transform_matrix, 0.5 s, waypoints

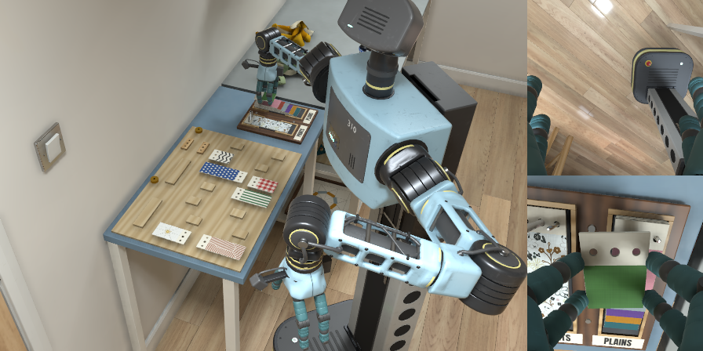R 34 -704 74, 1 1 -100, -57 -82 -1, 45, tips 18 -31 131, 19 31 131, -19 31 131, -19 -31 131. L 383 369 397, 0 0 -100, 0 -100 0, 112, tips 19 66 131, 19 -66 131, -19 -66 131, -19 66 131. Base. Camera 676 936 1288, -27 -69 -67, -94 35 2
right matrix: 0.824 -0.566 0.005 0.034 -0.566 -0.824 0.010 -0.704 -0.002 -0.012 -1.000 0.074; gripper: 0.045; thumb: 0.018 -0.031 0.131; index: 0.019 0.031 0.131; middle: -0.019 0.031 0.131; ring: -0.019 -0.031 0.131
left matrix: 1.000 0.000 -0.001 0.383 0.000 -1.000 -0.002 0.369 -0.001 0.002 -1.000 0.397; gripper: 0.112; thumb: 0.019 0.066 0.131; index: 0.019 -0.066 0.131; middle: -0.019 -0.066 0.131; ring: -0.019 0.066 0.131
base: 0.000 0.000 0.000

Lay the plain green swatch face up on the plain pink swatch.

right matrix: 0.755 -0.656 -0.003 0.023 -0.656 -0.755 -0.007 -0.724 0.002 0.007 -1.000 0.066; gripper: 0.030; thumb: 0.018 -0.018 0.128; index: 0.019 0.011 0.126; middle: -0.019 0.011 0.126; ring: -0.019 -0.010 0.126
left matrix: 1.000 0.000 -0.001 0.384 0.000 -1.000 -0.001 0.369 -0.001 0.001 -1.000 0.397
